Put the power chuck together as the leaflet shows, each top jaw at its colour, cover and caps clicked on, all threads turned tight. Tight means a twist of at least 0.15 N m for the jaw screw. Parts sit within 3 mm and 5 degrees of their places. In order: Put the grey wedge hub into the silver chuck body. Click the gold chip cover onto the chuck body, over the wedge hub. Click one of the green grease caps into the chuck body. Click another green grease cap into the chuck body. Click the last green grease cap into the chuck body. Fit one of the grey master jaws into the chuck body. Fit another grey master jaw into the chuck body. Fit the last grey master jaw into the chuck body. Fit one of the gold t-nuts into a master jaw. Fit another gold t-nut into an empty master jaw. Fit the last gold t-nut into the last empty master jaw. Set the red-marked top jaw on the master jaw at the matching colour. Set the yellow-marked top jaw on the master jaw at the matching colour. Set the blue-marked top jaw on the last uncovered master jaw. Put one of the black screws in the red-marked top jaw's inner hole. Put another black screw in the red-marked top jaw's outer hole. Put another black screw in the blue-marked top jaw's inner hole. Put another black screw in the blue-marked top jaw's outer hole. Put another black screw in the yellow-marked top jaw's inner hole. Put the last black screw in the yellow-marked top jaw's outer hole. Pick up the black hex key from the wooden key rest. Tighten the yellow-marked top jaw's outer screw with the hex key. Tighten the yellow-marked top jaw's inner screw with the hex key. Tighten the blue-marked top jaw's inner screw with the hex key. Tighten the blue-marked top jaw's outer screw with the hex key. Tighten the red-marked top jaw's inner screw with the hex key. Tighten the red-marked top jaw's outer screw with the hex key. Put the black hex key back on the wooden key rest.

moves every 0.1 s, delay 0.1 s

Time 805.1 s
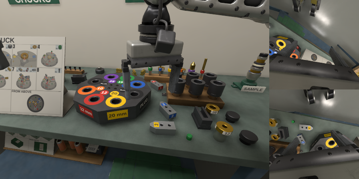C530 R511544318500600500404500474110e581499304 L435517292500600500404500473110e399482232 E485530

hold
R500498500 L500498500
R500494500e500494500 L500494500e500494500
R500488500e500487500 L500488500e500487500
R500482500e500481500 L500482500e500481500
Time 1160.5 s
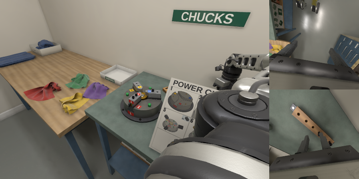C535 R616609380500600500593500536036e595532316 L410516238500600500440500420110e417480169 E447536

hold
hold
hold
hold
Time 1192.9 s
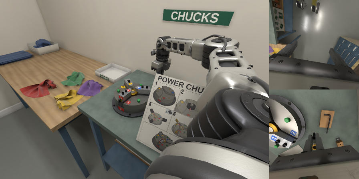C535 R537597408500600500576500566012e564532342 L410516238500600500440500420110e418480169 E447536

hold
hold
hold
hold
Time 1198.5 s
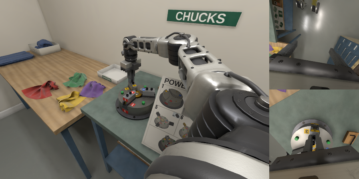C535 R495596406500600501574500568012e538532349 L410516238500600500440500420110e417480169 E447536

R501501500500548500500
R501501500500548500500
R501501500500549500500
R501501500500546500500
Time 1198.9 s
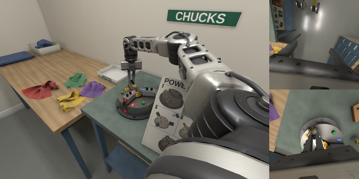C535 R496596406500600501600500504012e538531349 L410516238500600500440500420110e417480169 E447536

R501501500500529500500
R500501500500511500500
hold
hold
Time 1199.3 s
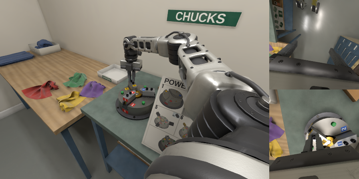C535 R496596406500600501595500469012e538531349 L410516238500600500440500420110e417480169 E447536

R500501500500499500510
R500501500500499500505
hold
hold
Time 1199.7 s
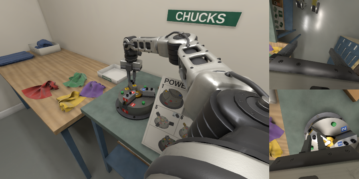C535 R496597406500600500595500470017e538531349 L410516238500600500440500420110e417480169 E447536

R500499500
hold
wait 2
R500489500
R502479500500499500503
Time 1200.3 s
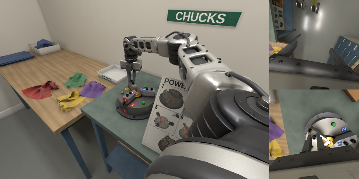C535 R496596406500600500595500470017e538531349 L410516238500600500440500420110e417480169 E447536

R515482504501495500500
R530493508502490501506
R545507511504485501500
R555517513505482501504
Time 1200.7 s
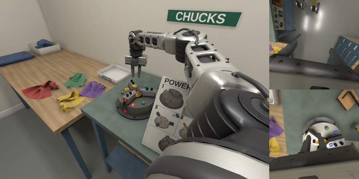C535 R505590409499600503598501480024e544529348 L410516238500600500440500420110e418480169 E447536

R559523513505480501500
R558525513505480501500
R557527511506480501500
R557527510506480500500
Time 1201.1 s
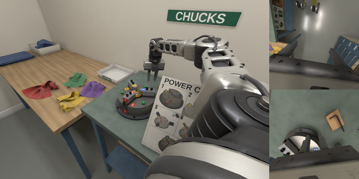C535 R529600414496599510600503509028e559533344 L410516238500600500440500420110e417480169 E447536

R555525509506481499500
R549522508506483499503
R537516506504487499500
R525510504503491499500
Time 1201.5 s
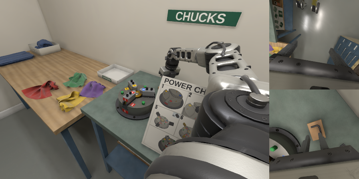C535 R552611418493598517594501534031e567536341 L410516238500600500440500420110e417480169 E447536

R511505502
R504502500
hold
hold
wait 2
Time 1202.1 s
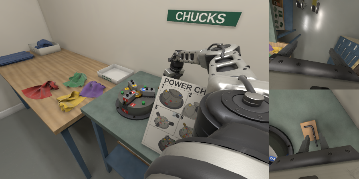C535 R556612419493598518592500540031e568537340 L410516238500600500440500420110e417480169 E447536

hold
R499507501500499500489
R499514502
R500516503500500500500
R499513503
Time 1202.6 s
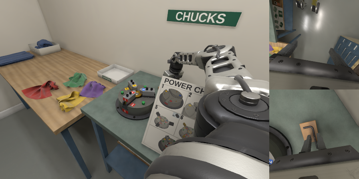C535 R556616419492598518591500540020e566538341 L410516238500600500440500420110e417480169 E447536

R500507501
R500502500
hold
R500500500500500500480
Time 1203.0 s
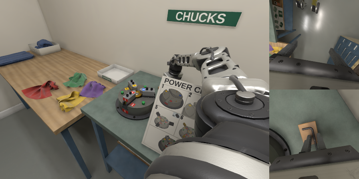C535 R556619420492598518592500540020e563540342 L410516238500600500440500420110e417480169 E447536

hold
hold
hold
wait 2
R500489500
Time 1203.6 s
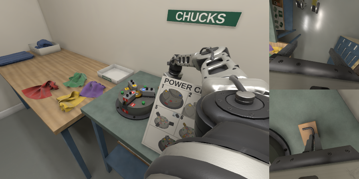C535 R556619420492598518592500540006e563540342 L410516238500600500440500420110e417480169 E447536

R500479500500502500500
R499478499499512500500
R497484498497523500500
R496495497497531500500
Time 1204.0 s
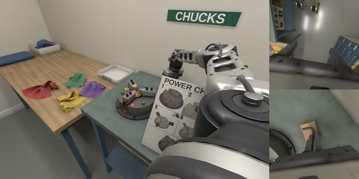C535 R555611419494598518596500529006e566537341 L410516238500600500440500420110e417480169 E447536

R496503497498535500500e494496503 Le500500501
R496505497499537499500
R495502497499537499500
R497501496500537499500
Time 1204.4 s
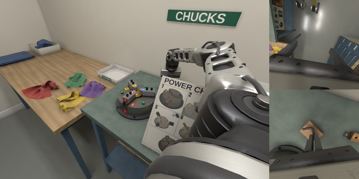C535 R553612418505599515596499472006e564536342 L410516238500600500440500420110e417480169 E447536

R497499496501537499500
R496497496502535499500
R497498497502531498500
R498506498502521499500
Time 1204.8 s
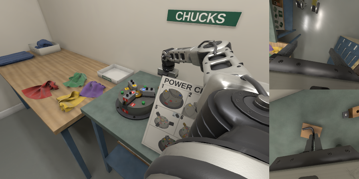C535 R552611416513598513574499432006e562535343 L410516238500600500440500420110e417480169 E447536

R499513499501511500500
R500511499
R500504500500501500500
hold
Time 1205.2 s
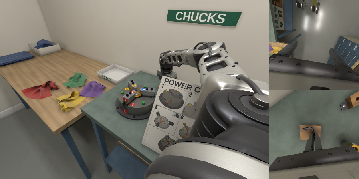C535 R552615416515598512562500422006e560536344 L410516238500600500440500420110e417480169 E447536

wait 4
R500504500
R499507500
R499509500
R500508500
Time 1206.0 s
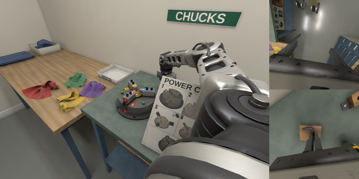C535 R552617416516598512563500422006e559537344 L410516238500600500440500420110e417480169 E447536

R501505500500499500500
R500501500
hold
hold
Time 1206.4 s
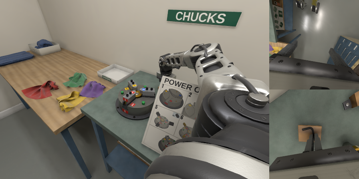C535 R552619416516598512563499422005e558538344 L410516238500600500440500420110e417480169 E447536

hold
R500500500500500500515
hold
hold
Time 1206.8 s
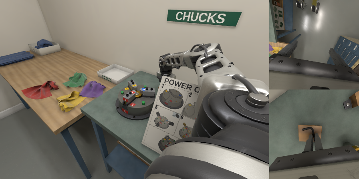C535 R552619416515598512563500423020e558538344 L410516238500600500440500420110e417480169 E447536

hold
R499496500
R498490499
R498486498
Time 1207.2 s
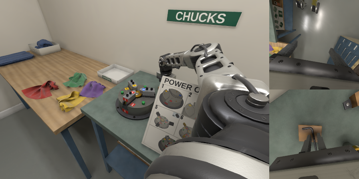C535 R551618416516598512563499423020e558537344 L410516238500600500440500420110e417480169 E447536

R499485498
R499489499
hold
hold
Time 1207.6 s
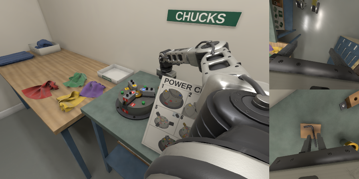C535 R551613415515598512563500423020e561535343 L410516238500600500440500420110e417480169 E447536

hold
R498500497502500505500
R497501494505500510504
R496501490510499516500
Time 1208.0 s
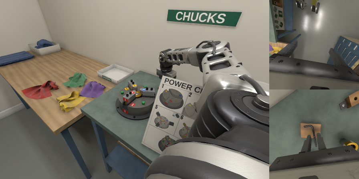C535 R550612415513598513563502423020e563535342 L410516238500600500440500420110e418480169 E447536

R493501487513498520500
R491500486514497522500
R491500486513498521500e537510466
R493499488510498517500
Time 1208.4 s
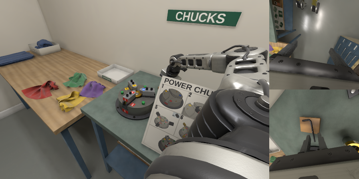C535 R548613410486595530561532427024e581537331 L410516238500600500440500420110e417480169 E447536

R495499492507499512500
hold
R499501499
hold
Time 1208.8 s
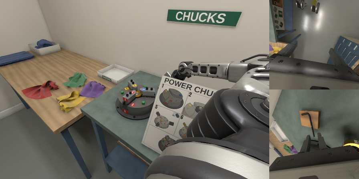C535 R546612406469587539554550432024e589540323 L410515238500600500440500420110e417480169 E447536

hold
hold
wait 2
R497506503500501500496
R494512507500502500494
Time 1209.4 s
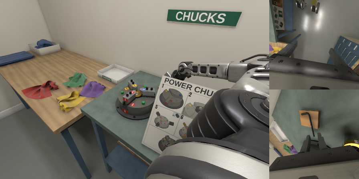C535 R545612406469587539554550432024e589540323 L410516238500600500440500420110e417480169 E447536

R493514509500503500500
R494514508
R495513506
R496511505
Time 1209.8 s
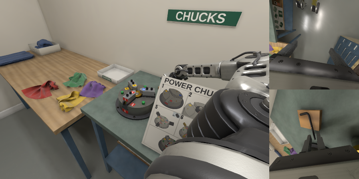C535 R543618409470587540552550430018e584539328 L410516238500600500440500420110e418480169 E447536

R498507503
R499502501
hold
R500499500500500500482
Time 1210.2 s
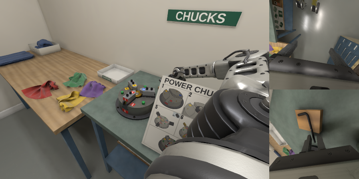C535 R542621411471587540552550430018e582538331 L410516238500600500440500420110e418480169 E447536

R500500500
hold
hold
hold
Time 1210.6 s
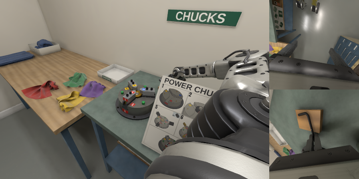C535 R542621411471587540552550430005e582538331 L410516238500600500440500420110e417480169 E447536

hold
R499490500
R497480501500499498500
R489477505502493488500
R478478510505487477500
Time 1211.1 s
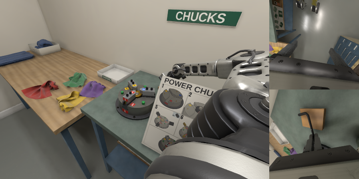C535 R541616411472587540554548432005e583538329 L410516238500600500440500420110e417480169 E447536

R471478511505483470500
R470476508504481466500
R472475503502480464500
R473474499500479464500
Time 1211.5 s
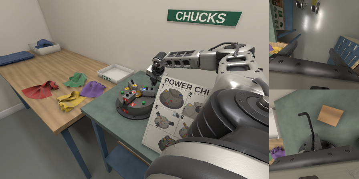C535 R527605415507590543589514456005e569535339 L410516238500600500440500420110e417480169 E447536

R474476493497480464500
R476478487495481464500
R478479482492482464500e457487513
R479479478490483464500
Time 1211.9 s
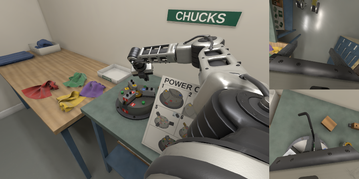C535 R518596411536582544593469481005e556532345 L410516238500600500440500420110e418480169 E447536

R480477473488484464500
R482478468486486464500
R484476466486488467500
R487479467487491471500
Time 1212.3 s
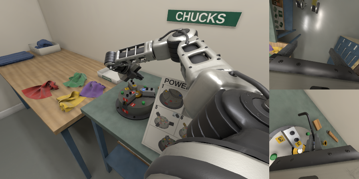C535 R510587399565562543565425511005e538528348 L410516238500600500440500420110e417480169 E447536

R492493476490494481500
R497508488495498490500
R500510496498500497500
hold
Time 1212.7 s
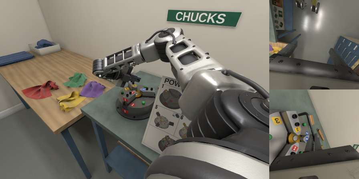C535 R507585390576549542543413524005e528528348 L410516238500600500440500420110e417480169 E447536

hold
hold
hold
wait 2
R500502500
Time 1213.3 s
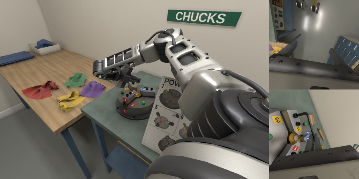C535 R507585390576550541544414525005e528528348 L410516238500600500440500420110e417480169 E447536

R499504500500501500500
R499506501499502501500
R499506501
R500505500
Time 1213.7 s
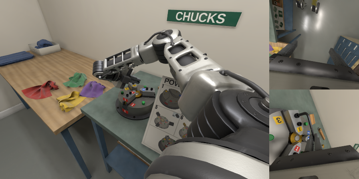C535 R507587390576551540545414525005e527529348 L410516238500600500440500420110e417480169 E447536

R500504499
R500503500
hold
hold
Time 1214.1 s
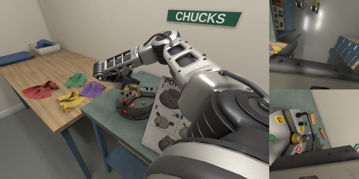C535 R507589390576551540545414525005e527530348 L410516238500600500440500420110e417480169 E447536

hold
R500500500
R500500500500500500521
hold
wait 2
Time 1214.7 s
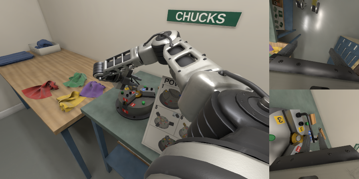C535 R507589390576551540545414525026e527530348 L410516238500600500440500420110e417480169 E447536

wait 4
R499501502499500505500
R498502503497500510500
R497503505495499516500
R496504506493499520504
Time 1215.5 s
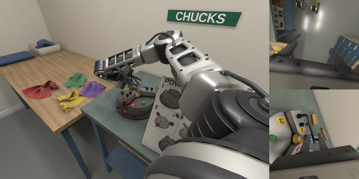C535 R506589391572557539551418526026e529529349 L410516238500600500440500420110e417480169 E447536

R495503507490499523500
R493501508488499525507
R493501509487499526500
R493501509487499525514
